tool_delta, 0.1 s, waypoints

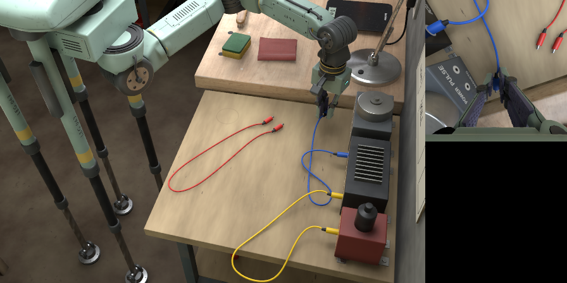R 238 897 915, 0 100 0, -77 0 63, 11. Base. Camera 968, -6 74 68, 100 8 0

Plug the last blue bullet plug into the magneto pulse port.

R520491493500500544489 B500500500
